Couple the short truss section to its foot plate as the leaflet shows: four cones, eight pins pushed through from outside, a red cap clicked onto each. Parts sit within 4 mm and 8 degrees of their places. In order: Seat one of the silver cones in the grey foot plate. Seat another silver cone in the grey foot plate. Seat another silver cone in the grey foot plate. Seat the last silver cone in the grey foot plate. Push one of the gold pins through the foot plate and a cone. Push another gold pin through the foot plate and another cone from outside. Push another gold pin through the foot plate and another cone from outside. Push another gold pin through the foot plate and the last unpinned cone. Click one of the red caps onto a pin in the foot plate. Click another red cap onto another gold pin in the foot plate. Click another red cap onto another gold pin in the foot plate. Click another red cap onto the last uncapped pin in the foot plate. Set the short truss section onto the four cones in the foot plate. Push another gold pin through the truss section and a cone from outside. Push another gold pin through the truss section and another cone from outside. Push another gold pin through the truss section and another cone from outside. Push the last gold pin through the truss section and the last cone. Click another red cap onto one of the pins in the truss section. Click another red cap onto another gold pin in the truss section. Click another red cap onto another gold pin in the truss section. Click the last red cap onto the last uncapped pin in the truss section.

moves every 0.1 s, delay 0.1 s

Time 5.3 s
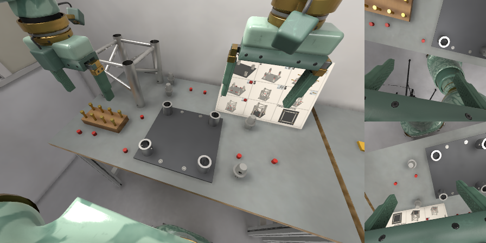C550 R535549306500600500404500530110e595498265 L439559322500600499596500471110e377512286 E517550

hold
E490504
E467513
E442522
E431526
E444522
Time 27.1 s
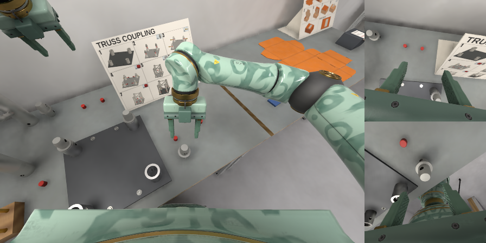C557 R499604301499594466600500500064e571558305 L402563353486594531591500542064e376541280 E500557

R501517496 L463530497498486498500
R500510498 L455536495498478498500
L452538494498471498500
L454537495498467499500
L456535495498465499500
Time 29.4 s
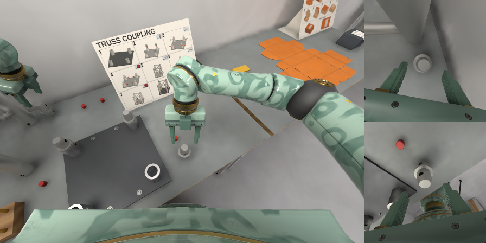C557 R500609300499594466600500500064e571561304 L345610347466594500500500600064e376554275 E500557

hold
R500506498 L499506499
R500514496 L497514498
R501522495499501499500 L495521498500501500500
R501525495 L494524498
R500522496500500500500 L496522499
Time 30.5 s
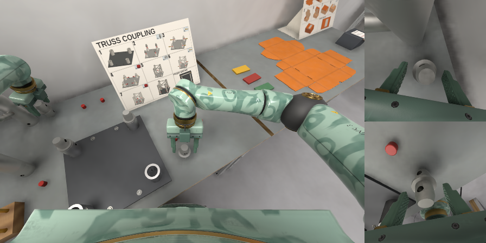C557 R500623297500594465600500499064e571569301 L342624346466594500501500600064e379559277 E500557

R500500499500500500460 L501499500500500500460
R500500499500500500460 L500499499500500500460
R500499499500500500460 L500500499500500500460
R501499500500500500490 L500500499500500500467
R501499500500500500490
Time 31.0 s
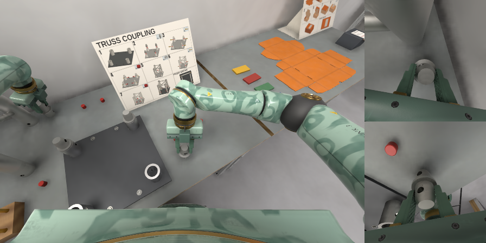C557 R500623297500594465600500499033e571569301 L342624346466594500501500600033e378559277 E500557

R500499500500500500490
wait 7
R501499499
hold
hold
hold
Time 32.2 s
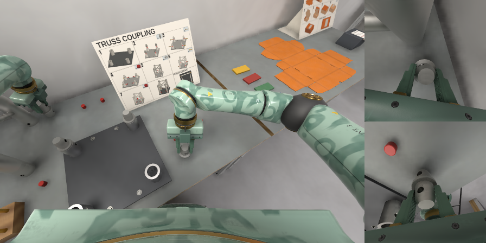C557 R500623297500594465600500499033e571569301 L342624346466594500501500600033e378559277 E500557

R500492500 L500491500
R500485500 L501483500
R503480499501502500500 L505478498500503499500
R509479498501504500500 L512477496498508498500
R520483500501510499500 L525479493496517496500
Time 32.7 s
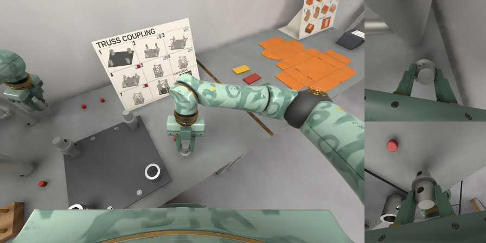C557 R502616297499594466600500496033e574566302 L345616345467594501507501600033e376556274 E500557

R532488502501517498500e535502489 L537481491494525495500
R542491506502525498500 L543483490493532494500
R545493509502529498500 L543485490494534493500
R543495509500530500500 L542488490495535493500
R539497509499529502500 L540489491496536493500
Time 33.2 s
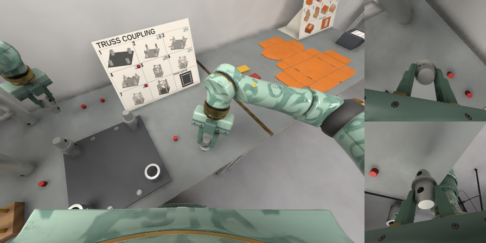C557 R524612301485595472586499448033e597568292 L368608341481598507564507576033e370553266 E500557

R534499507499525502500 L539489492497537493500
R528500505499519502500 L537489492498537494500
R520501504499511501500 L536490492499537495500
R513501503499506500500 L536490492499537495500
R506501501500502500500 L536489492500536495500
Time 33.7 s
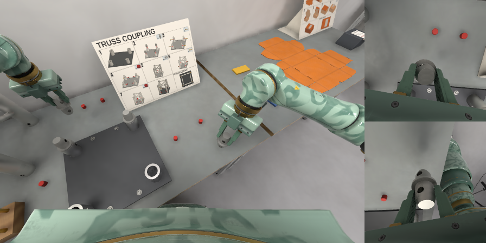C557 R535612303476594475570499429033e610568280 L385603337496599510597501526033e368552262 E500557

L536489492502536495500
L536489491503537495500
L536488491504537495500
L537487490505536496500
L539487490506536496500
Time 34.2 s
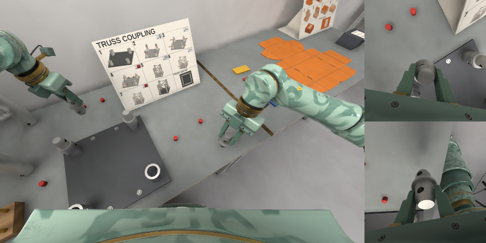C557 R535612303476594476570500429033e611568280 L406597332514598513589494454033e367552261 E500557

L541486489507535496500
L543485488508533496500
L541486488507526497500
L537487489506519498500
L528490491503511498500
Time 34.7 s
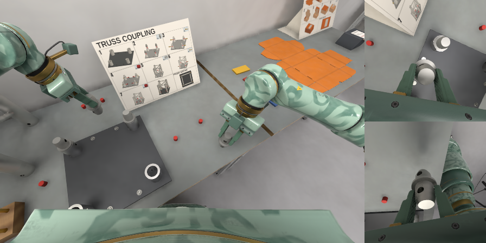C557 R535612303476594476570500429033e611568280 L427590327526595515557498418033e369554264 E500557

L517494494501504499500
L508498497
L503499499
hold
hold
hold
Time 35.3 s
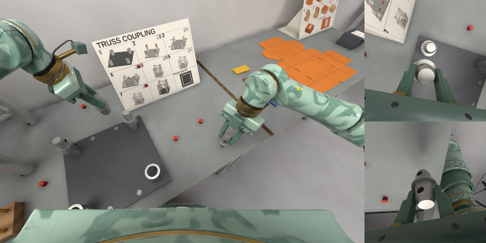C557 R535612303476594476570500429033e611568280 L430590326526595515555498417033e370555265 E500557

hold
L499499499
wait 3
R500497500 L500497499e499495499
R500490499e500490499 L500490498e498486498
R500481499e500479498 L500481498501500500500e499477497
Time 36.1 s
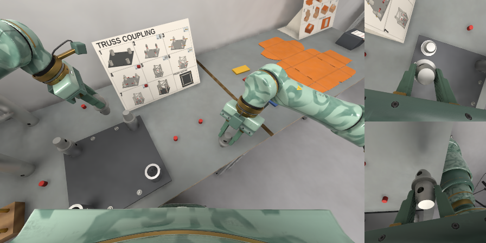C557 R535612304476594476570500429033e611568280 L430589326526595515555498417033e369553265 E500557

R501475499e500472498 L500474499e500473497
R500471499e500469498 L500470499e501471498
R500474499e500471498 L500474499e501473499
R500477500e499474498 L500477500e502476499
R500479500e499476497 L500479500e502478498
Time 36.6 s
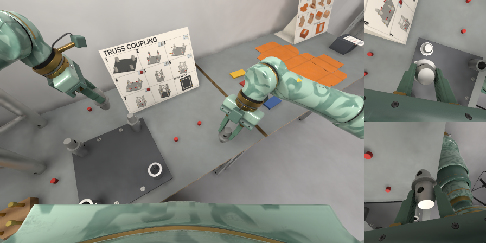C557 R535610308476594476570500429033e611565283 L430587331527595515556498417033e370551269 E500557

R500479500e499476497 L500480499e502477498
R500480500e499475497 L500481499e502477498
R500486500e499478497 L500485500e502480498
Re500488498 Le501488499
L500499500
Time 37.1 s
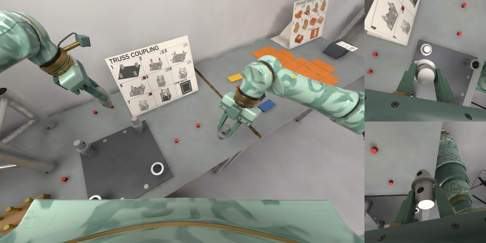C557 R535613312476594476570500429033e610564286 L430590334526595515555498417033e371551271 E500557

hold
hold
R501498499
hold
B496503504
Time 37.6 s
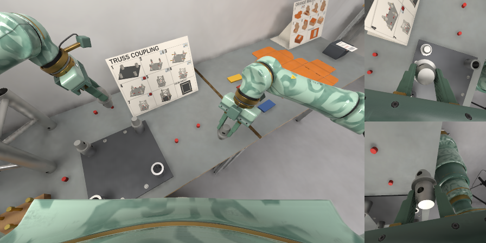C557 R536613312476594476570500429033e610564285 L430590334527595516556498417033e371551271 E500557

B489509512
B482516521
B475521529
B470525535
B467528539
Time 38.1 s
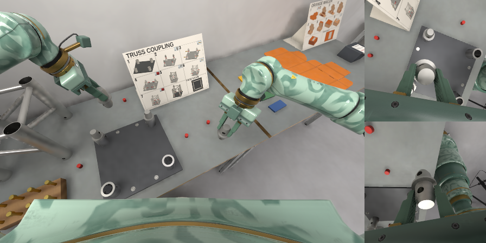C557 R535613311476594476570500429033e613564285 L430590334526595515556498417033e373551274 E500557

B465530541
B465529540
B467527538
B472523532
B477520526
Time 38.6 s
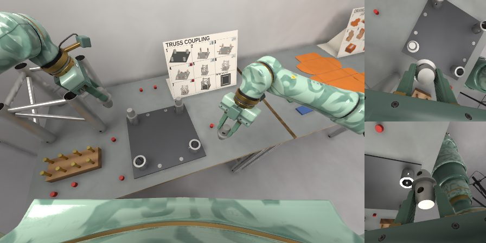C557 R536612312476594476570500429033e612564286 L430590334527595516556498417033e372551273 E500557

B484514519
B492507510
hold
hold
hold
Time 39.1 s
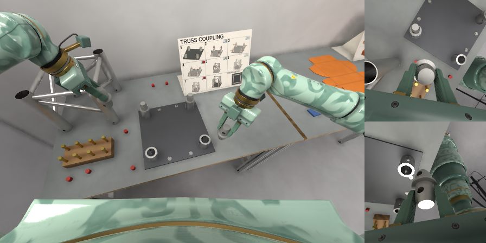C557 R535613311476594476570500429033e610564285 L430590334526595515556498417033e370551270 E500557

hold
hold
hold
hold
hold
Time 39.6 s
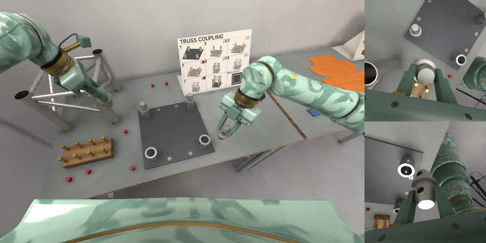C557 R535613311476594476570500429033e610564285 L430590334526595516556498417033e370551271 E500557

hold
R497503499500505500500 L504504495500501500500
R494507500500511499500 L511510490500503500500
R491509502500521498500 L520519482500509501500
R489509504500529497500 L526526475500517501500
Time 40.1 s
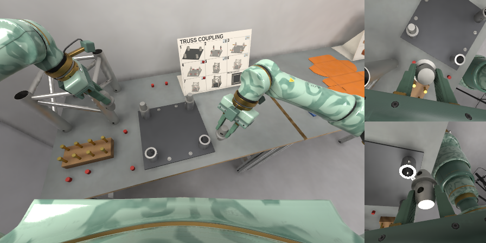C557 R533615312474594480557498418033e609567284 L435594330527595514550499414033e371553271 E500557

R487508507501533499500 L530530472499525501500
R485509509501533500500 L530530471499531501500
R483512509501530502500 L530530471500533500500
R481514508502525503500 L530529472501534499500
R484513506502515502500 L530529472501533498500
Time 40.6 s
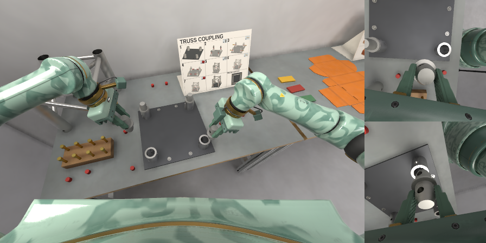C557 R525622316467594498505500400033e605577281 L451611315530596497497498400033e377563274 E500557

R490510503501506501500 L529529472500529497500
R496505501500502500500 L526526475500521497500
L522522479500514498500
R500499499 L516515485500507499500
L510510490
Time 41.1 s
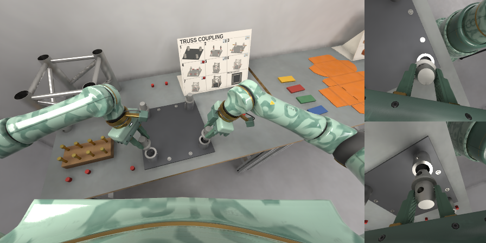C557 R522624317466594501499500400033e603580281 L464625303530594486462499408033e384574276 E500557

L505504495
L502500498500500500500
hold
L500499500
R500500500 L499500500
R499505500500500501500 L499505500
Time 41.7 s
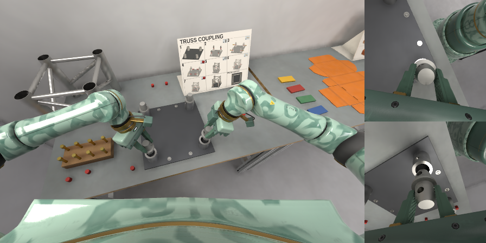C557 R522625317466594500499500400033e603580281 L465625302530594486462499408033e385575276 E500557

R498510500499501502500 L499510500500501500500
R499514500 L500514500
R500515500500500500500 L500515500
R500518500 L500518500
R500520500 L500520500
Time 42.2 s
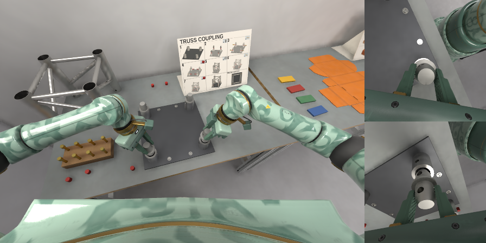C557 R521632318465594500498499400033e602583278 L465633302530594485461498408033e386579274 E500557

R500519500 L499519500501500501500
R500514499 L500514500
R500507500 L500507500
R500502500
hold
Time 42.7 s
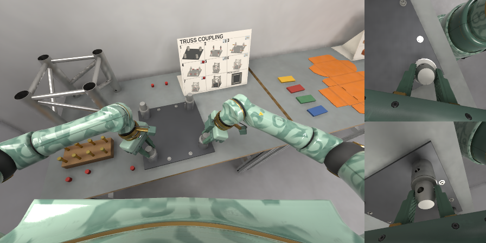C557 R521639318465594500498499400033e601586277 L464640302529595486461498408033e387581273 E500557

hold
R500501500500500500531 L500501500500500500531
hold
hold
hold
R500495499 L500496500
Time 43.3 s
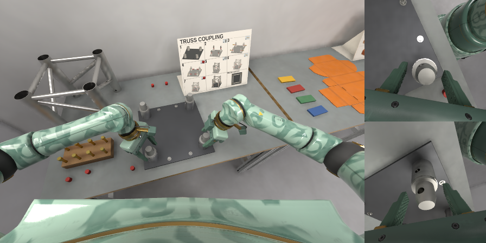C557 R521639318465594500498499400064e601586277 L465640302529595486461498408064e388581273 E500557

R500486499 L500489500
R499476501 L499479500500499500474
R495467502500500501500 L499470501
R488467506500500503500 L498467507500496499500
R478474512501500504500 L497468516501491498500
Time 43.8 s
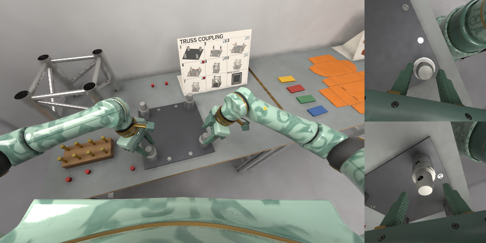C557 R519626319463593500498499400064e601582281 L464628304530595487464499407038e385576275 E500557

R468487521501500507500 L495474524501485497500e494491501
R458499531501499510500 L493482531500478495500
R456509534500499509500 L492493531500476494500
R460516529501499507500 L491503527500479495500
R469517519501500504500 L491508519500485496500
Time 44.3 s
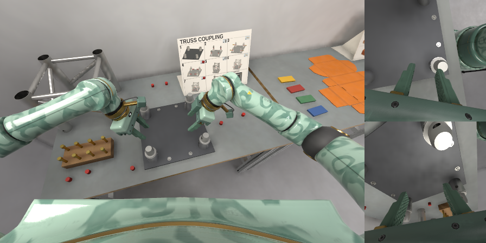C557 R499627333451587500500500400064e583585289 L461621318539592501499501400038e382573274 E500557

R480514510 L493509511501492498500
R490509504 L495506505501497499500
hold
R500501500
hold
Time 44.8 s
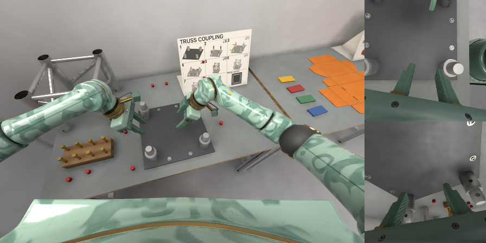C557 R493631336450587500499500400064e577587290 L458624322541591504506502400038e381574272 E500557

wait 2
B500500501
B500500508
L500500500 B500500520
B500500535
B500500549
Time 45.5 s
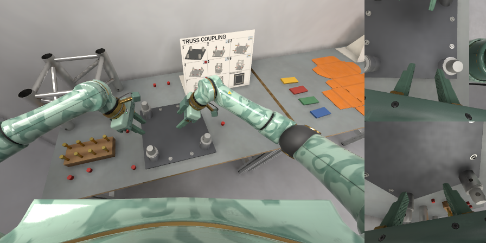C557 R493631336450586501499500400064e576587291 L458624322541591504506502400038e380574270 E500557

B501500560
B501500567
B501500574
B501500575
B500500572
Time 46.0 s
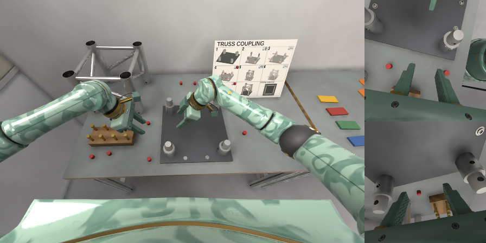C557 R493631336450587500499500400064e577587290 L458624322541591504506502400038e382574272 E500557

B500500567
B501500559
B501500549
B500500535
B500500520
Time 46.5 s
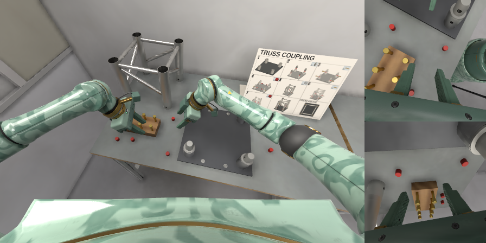C557 R494631336450587500499500400064e577587290 L458624322541591504506502400038e382574272 E500557

hold
hold
hold
hold
hold
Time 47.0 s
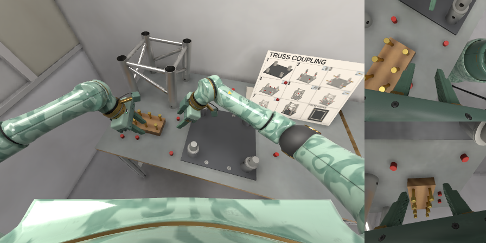C557 R493631336450587501499500400064e577587290 L458624322541591504506502400038e381574272 E500557

L497502506500498500500
L495506513500493499500
L492509522501484497500
L489511527501475495500
L488511528501473494500
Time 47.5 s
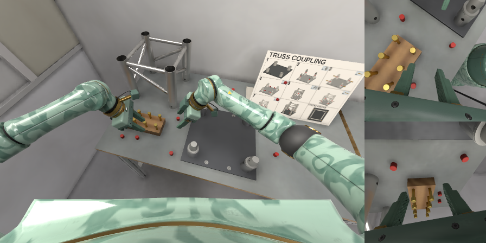C557 R493631336450587501499500400064e577587290 L456627328542590511522502402038e382576271 E500557

L489511525501476494500
L492508520501485496500
L494505513500493498500
L496502507500497499500
hold
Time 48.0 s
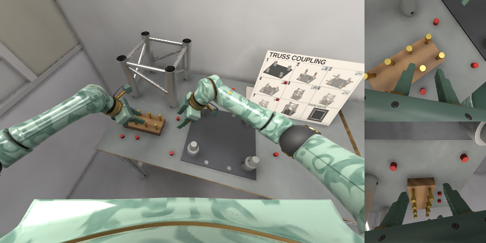C557 R493631336450587501499500400064e577587290 L451632339544587524550499413038e383578269 E500557

hold
hold
L502508499
L504517500
L506520500501500501500
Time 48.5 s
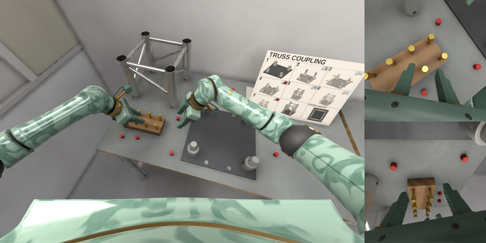C557 R493631336450587501499500400064e577587290 L452637339543587525550500413038e384580269 E500557

L505519501
L504515501
L502510501
L501504500
hold
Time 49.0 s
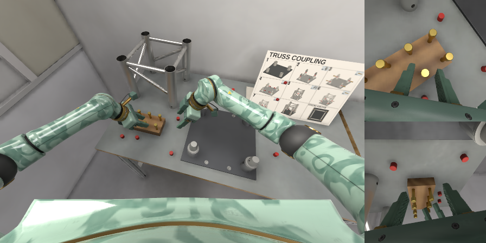C557 R493631336450587501499500400064e577587290 L453642340543587525550501413038e387583269 E500557

hold
L500499500500499500462
hold
L500500500500500500500
hold
hold
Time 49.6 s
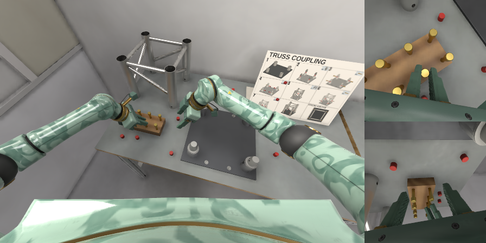C557 R493631336450587501499500400064e577587290 L453642340543587526550501414015e387584269 E500557

hold
R493500500500500500474 L500493499
R483500500 L500485499
R467499499 L500477500
R457500499 L500473499
R455500499 L500472498499500499500
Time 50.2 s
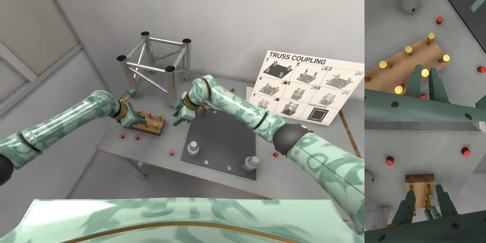C557 R481631336450587500500500400038e567587292 L453634340543587526551501414015e384580270 E500557

R461499499 L502476495498499498500
R473499499500499500500 L505483487494495496500
R483499500 L509492479489491493500
R492499500 L512502471483486490500
L514508466478483488500
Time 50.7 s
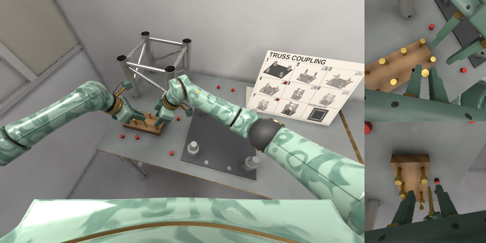C557 R468631336450587499501500400038e555585294 L457627331548586519561483423015e381577269 E500557

L514511465475481488500
L514512466475480487500
L513513468476481487500
L512512469477481487500
L509512471480484489500
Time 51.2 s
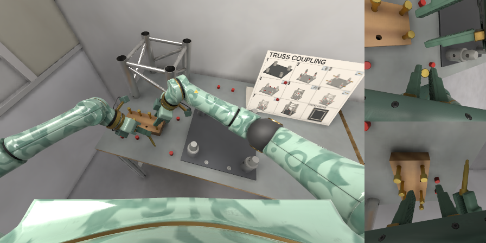C557 R468631336450587500501500400038e555585294 L463633315562579504573444460015e379580261 E500557

L506511474483488491500
L503509481489493495500
L501507487495497498500
L500504493
hold
